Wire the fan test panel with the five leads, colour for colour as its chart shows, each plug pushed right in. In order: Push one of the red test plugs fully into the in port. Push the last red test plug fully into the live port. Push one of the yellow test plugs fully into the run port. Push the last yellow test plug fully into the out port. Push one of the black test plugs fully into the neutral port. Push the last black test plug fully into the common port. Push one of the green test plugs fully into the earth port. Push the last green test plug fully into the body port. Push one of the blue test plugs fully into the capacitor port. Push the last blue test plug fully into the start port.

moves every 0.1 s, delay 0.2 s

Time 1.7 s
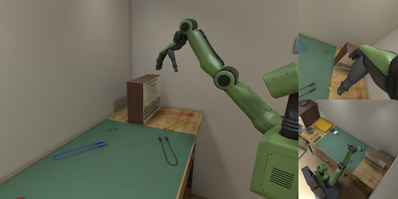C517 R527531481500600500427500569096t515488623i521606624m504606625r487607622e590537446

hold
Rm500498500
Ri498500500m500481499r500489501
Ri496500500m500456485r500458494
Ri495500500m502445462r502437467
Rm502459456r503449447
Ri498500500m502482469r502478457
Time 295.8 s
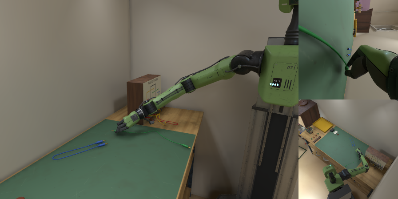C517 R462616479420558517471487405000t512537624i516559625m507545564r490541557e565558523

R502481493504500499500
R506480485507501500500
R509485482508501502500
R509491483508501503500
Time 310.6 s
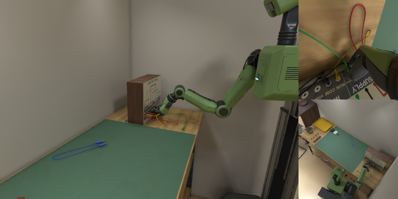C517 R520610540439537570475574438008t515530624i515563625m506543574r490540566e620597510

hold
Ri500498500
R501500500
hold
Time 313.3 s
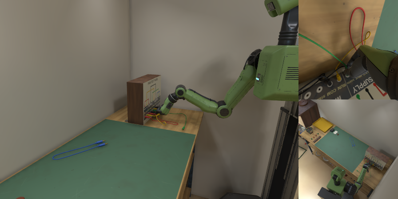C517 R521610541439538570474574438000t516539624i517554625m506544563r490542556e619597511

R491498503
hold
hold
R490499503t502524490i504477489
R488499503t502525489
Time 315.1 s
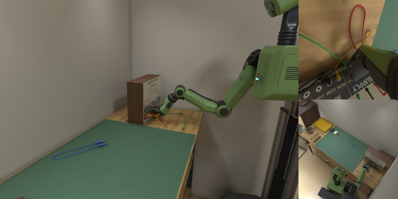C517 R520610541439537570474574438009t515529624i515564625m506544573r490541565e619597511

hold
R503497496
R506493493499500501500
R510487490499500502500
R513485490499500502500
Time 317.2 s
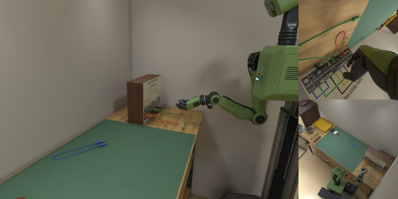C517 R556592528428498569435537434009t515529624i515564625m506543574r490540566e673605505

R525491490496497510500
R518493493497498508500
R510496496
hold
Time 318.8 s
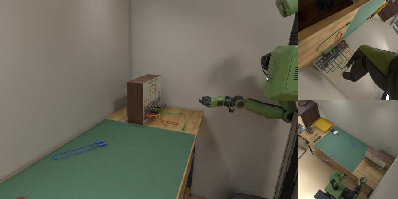C517 R596587534437487577423518439009t515529624i515564625m506543574r490540566e715598496

B499500506
R498501501500500500500 B501500518
B500500526
R501499499 B500500534
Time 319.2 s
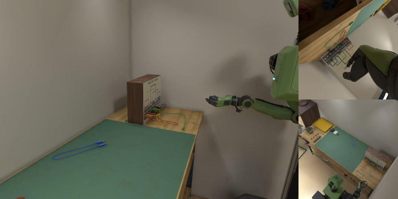C517 R604587536440487579420518443009t515529624i515564625m506543574r490540566e721598493

B500500542
B500500550
B500500557
B500500564
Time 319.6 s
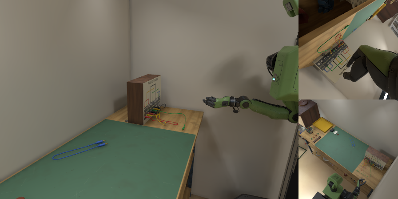C517 R597587528434487574425518436009t515529624i515564625m506543574r490540566e718598495

B500500570
B500500575
R499500500 B500500579
B500500583
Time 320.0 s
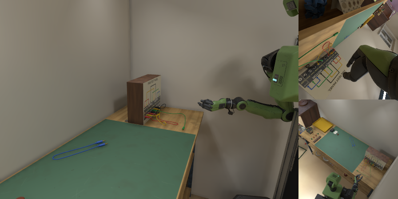C517 R583587509420487559439518422009t515529624i515564625m506543574r490540566e706598502

B500500585
B500500587
B500500588
B500500587
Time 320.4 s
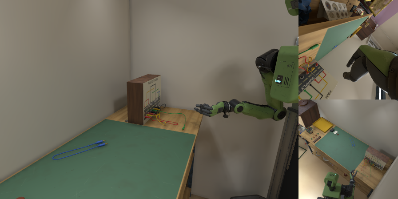C517 R572587487410487541457518412009t515529624i515564625m506543574r490540566e696598504

B500500586
B500500583
B500500580
B500500575
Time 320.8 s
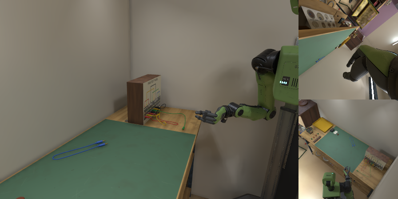C517 R566587458403487518480518404009t515529624i515564625m506543574r490540566e682598505

B500500570
B500500564
B500500557
B500500550
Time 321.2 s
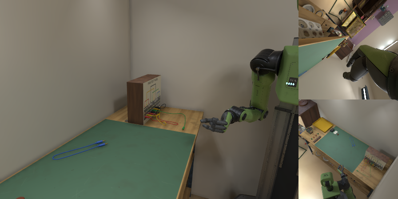C517 R567587432401487496501518402009t515529624i515564625m506543574r490540566e669598503

B500500542
B500500534
B500500524
B500500515
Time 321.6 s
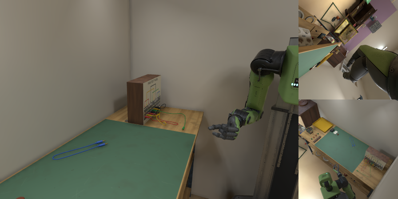C517 R570587414403487482516518403009t515529624i515564625m506543574r490540566e661598500

B500500506
hold
hold
R497501500498497502500 B500500500
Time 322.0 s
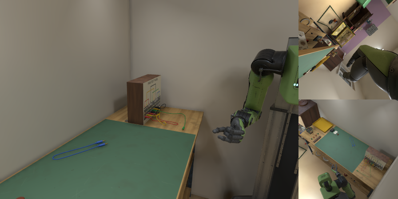C517 R572587409404487477521518404009t515529624i515564625m506543574r490540566e658598499

R494502500495493503500
R491504502493489504500
R490504503492486505500
R491504505492483504500
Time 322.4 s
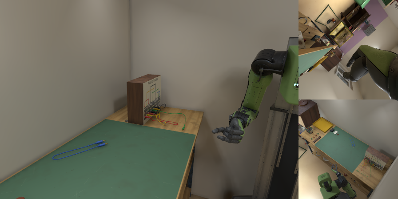C517 R571587408406483472526514405009t515529624i515564625m506543574r490540566e650596506

R492503506493481503500
R492502508494480502500
R492501510495480501500
R493499512497480499500
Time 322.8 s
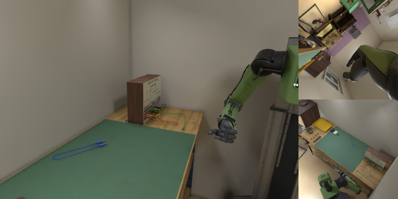C517 R568588410416474452549506413009t515529624i515564625m506543574r490540566e630587519

R493498514498479498500
R493496516500479498500
R493495517501479498500
R493493518502479497500
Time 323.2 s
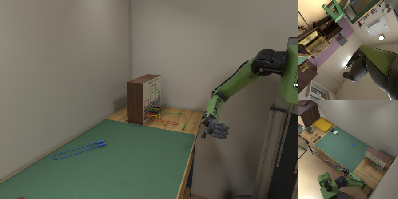C517 R566588414431473433569502428009t515529624i515564625m506543574r490540566e616577525

R493491519504479496500
R493488519505479495500
R493487520507479495500
R492488523508481494500
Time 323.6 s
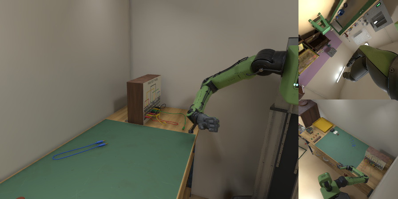C517 R564586421454478414588501452009t515529624i515564625m506543574r490540566e600561528

R491490526509482494500
R490495530510485493500
R489500535511488492500
R489510540510493492500
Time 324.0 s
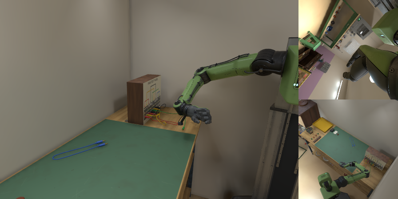C517 R561582430478491403598497478009t515529624i515564625m506543574r490540566e588545527

R491518542508498493500
R493522543507501493500
R495521543507502493500
R497518544508502493500
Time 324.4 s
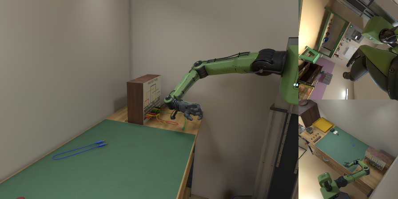C517 R557585445489507401599488489009t515529624i515564625m506543574r490540566e584538526

R498516544508502493500
R499514545508502493500
R501511545508502493500
R503509545508501494500
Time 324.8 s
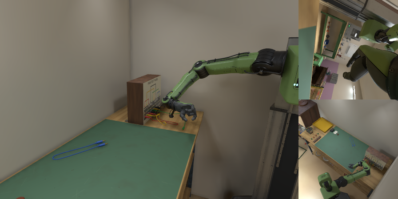C517 R556594466488520403596479484009t515529624i515564625m506543574r490540566e587538527

R504506545507501494500
R505503544507501494500
R505501541507501494500
R505499533506501495500
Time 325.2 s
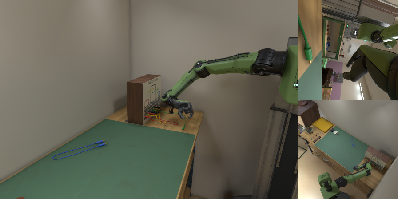C517 R557598485489531406594472479009t515529624i515564625m506543574r490540566e588537529

R504499524504501496500
R503499512
R501499504501500499500
hold
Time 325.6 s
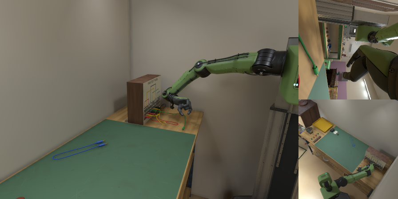C517 R559598497490539408591467476009t515529624i515564625m506543574r490540566e589537530

hold
hold
hold
hold
hold
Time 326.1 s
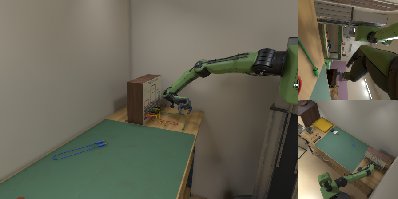C517 R559598498490540409591467476009t515529624i515564625m506543574r490540566e589537530

hold
R500506499502502501500
R500513499503504501500
R501519499505506502500
R500522499507507502500
R499524500508508502500
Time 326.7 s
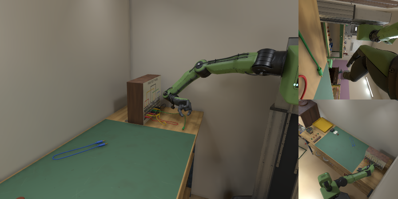C517 R559601497486542410590468471009t515529624i515564625m506543574r490540566e589537530

R499525501508508502500
R500525502508508502500
R500523501507507502500
R500521500506506503500
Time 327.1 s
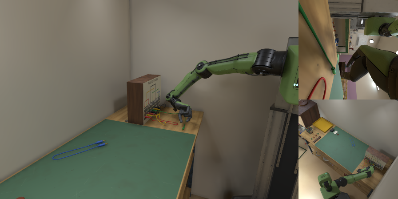C517 R558612498475551417587475459009t515529624i515564625m506543574r490540566e592539532

R500518500505504504500
R500513499504503504500
R500509499503502503500
R500505499
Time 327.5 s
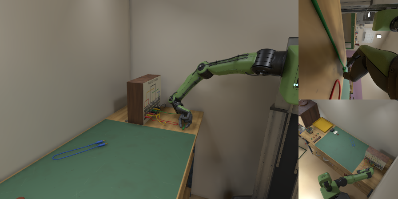C517 R558620498466556424585483450009t514530624i515564625m506543574r490540566e595540533

Rt504499501
Rt507499501
Rt508498502
Rt507501501i500497500
R500501499t506503501i501496500
Rt505504501
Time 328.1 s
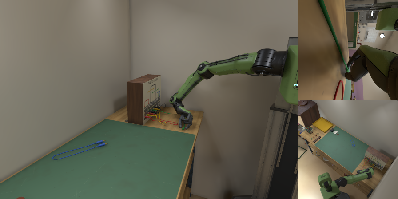C517 R558621498464556425585485449007t510532624i515564625m506543574r490540566e595540533

Rt506504501i501495500
R499502498t506505500
Rt506507500i501494500
Rt506507500i501493500
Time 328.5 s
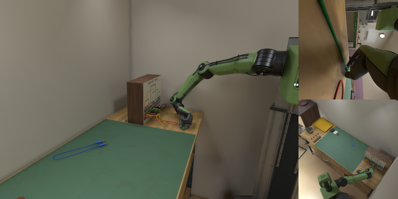C517 R558621498464556425585485449004t509533625i515562626m506543574r490540566e595540533

R499502499501500500500t505506500i501492499
Rt505503499i501494498
Rt505507498i502490497m500500499r500500499
Rt505511496i502486495m500500497r500500497
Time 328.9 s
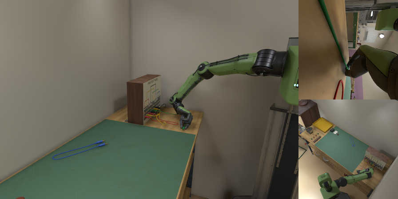C517 R558621498465556425585485449000t510537625i515560627m506543574r490540566e595540533

R499502499t505512496i503484495
Rm500500497r500500497
R499502499t504510497m500500497r500500497
R499501499t504511497m500500497
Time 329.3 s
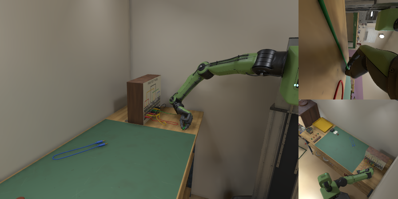C517 R558621498465556425585485449000t511539624i515560627m506544572r490540563e595540533

R499498499500499499500i503483494m500500497r500500497
R499493499499497498500m500500497r500501497
R499489499498496497500t503511497i502486495m500500497
R500486500498496497500t502508498i501491497m500500497r500501498
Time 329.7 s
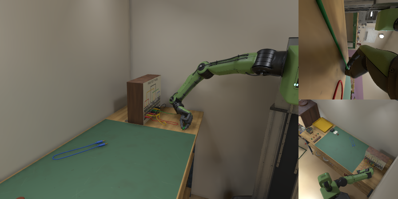C517 R558620498467556424586483451000t512538624i516558626m507544568r490540559e594540533

R501486500497496498500t502507498i501493498m500501498r500501499
R499485499497496498500
R494481495495495499500r500501501
R490478490494494501500m500500501
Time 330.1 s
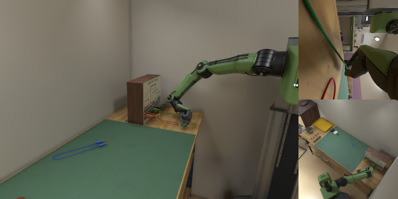C517 R558615498474554420588479457000t512537625i516558626m507545565r490542557e592538532

R485487484496497506500
R481497479497501511500
R480503477498503513500
R480503477498503513500
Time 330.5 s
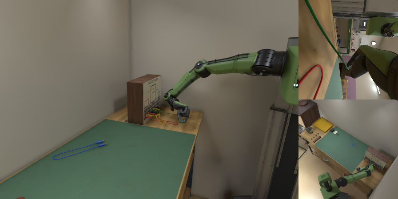C517 R552609492474547416591483462000t512537625i516559626m507545566r490542558e589537530

R480502477499504512500
R478501477499504513500t502508497i501491497
R474501473499505516500
R469501469499507518500t502510497i501490497
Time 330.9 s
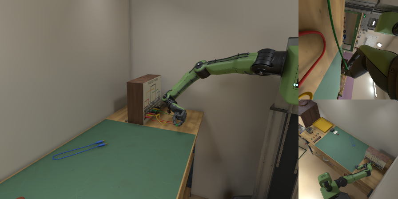C517 R544610484463541416591496458000t512537625i516559626m507545566r490542558e588538529

R467502469499509519500t502511497i501489497m500500499r500500499
R468502472500510518500t502512496i502488496m500500498r500500498
R474502478500509515500t502513496i502486495
R480502484500508511500t502514495i502485494m500500498r500501499
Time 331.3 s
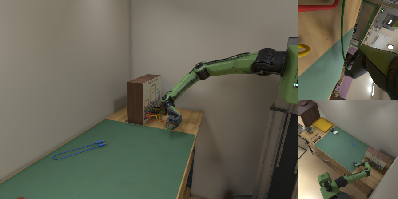C517 R531610472446528421584518449000t512537624i516558626m507545565r490542558e588540528

R486502489501506508500i502486495
R488501491501505506500t503512497i502488496r500501499
R487501490501506507500t503508498i502492497
R483501487501508509500t502507498i501493498m500500501r500499501
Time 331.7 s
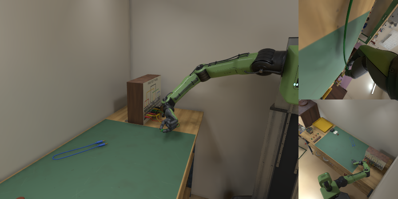C517 R523610466435520427575531441000t511538624i516558626m507545563r490543556e589543528

R479501485502510510500t502508498m500500502
R477500485502512511500r500499502
R477500487503513511500t502510497i501490497
R480500488503513510500t502511497i502489496
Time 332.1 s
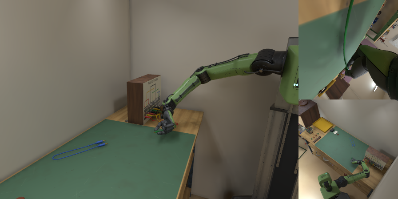C517 R515610461424513436563541434000t511537624i516559626m507545564r490543557e590546527

R485500491503510507500t502512496i502487496m500500499r500500499
R489500494502508505500t502511497i502489497m500500498r500501498
R491500496502506504500t502507498i501493498m500500499r500500499
R492500496502507504500m500500501r500500501
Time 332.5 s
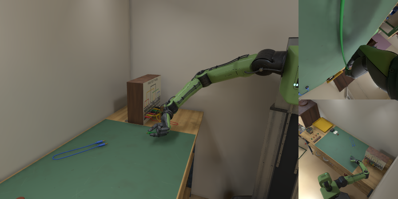C517 R507609457414505449546550427000t511538624i516558626m507545564r490542557e591552526

R489500494503510505500i501492497
R484498493504514506500m500500502
R482497493506516506500
R483497495506517505500
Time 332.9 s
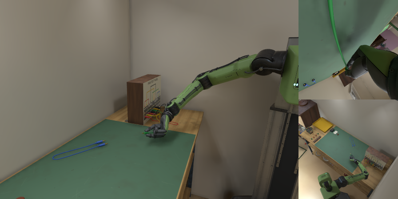C517 R502609456408501461533556424000t511537624i516558626m507545565r490543558e592555525

R487498496506516504500
R490498497505514503500
R494499499504510502500t502508498i501493498r500499501
R496499500503507501500
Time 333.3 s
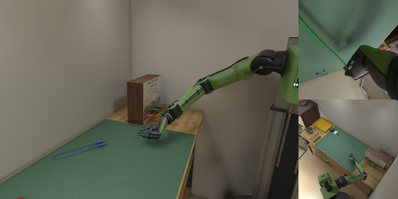C517 R495608455402497482511564424000t511537624i516558626m507545566r490543558e593562522

R496498500504510500500
R495496499505514500500
R496495500507518498500
R498495501508520497500
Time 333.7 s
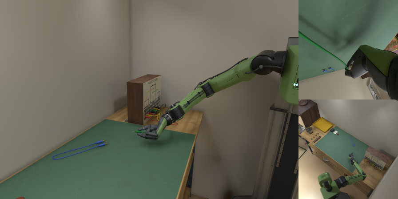C517 R493607455400496496500568427000t511537624i516559626m507545566r490542559e594567519

R501495501508518496500
R502495501507514496500
R502496501504509497500
R502497501503507497500
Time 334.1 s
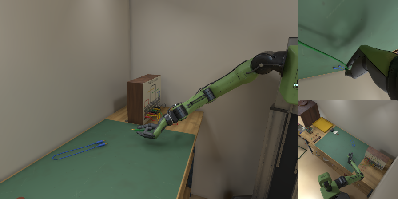C517 R493605457402500521486576436000t511537624i516559626m507545566r490542559e594574511

R506497501504510495500
R510494501507514492500
R515491500508516489500
R519489499509516487500t502509497i501491497
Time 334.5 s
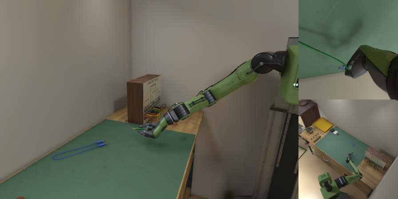C517 R496604458407505537483582445000t511538624i516559626m507545566r490542559e593579504

R523489499508515486500t502510497i501490497m500500499r500501499
R524489498507513485500t502511496i501488496m500500498r500501498
R524488498506512485500t503512496i502487496
R523488497505510486500t503514495i503486495m500500498
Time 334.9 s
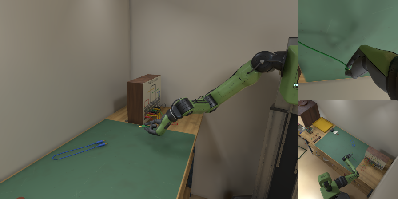C517 R503601458417516554488589456000t511538624i516559626m507545565r490542558e591583495

R520490497504507489500i502485495
R516492498503505491500r500501499
R509495499t503512497i501488496
Rt503508498i502491497
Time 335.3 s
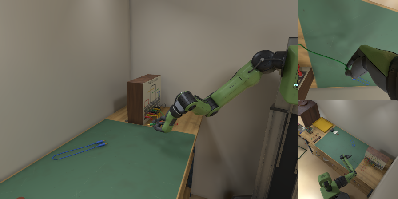C517 R513597457428526564500593462000t510538624i516558626m507545563r490543557e588584485

Rt503507498i502492497m500500501r500499501
Rm500500502r500499502
hold
Ri500493498m500500502
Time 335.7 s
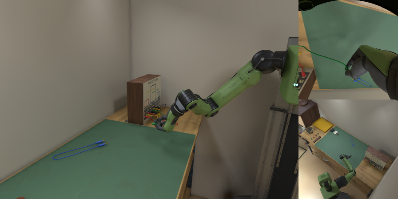C517 R514596456430527566502593463000t511538624i517558626m507545564r490543557e588584483

B500500497
B500500489
B500500476
R501500501 B500500462
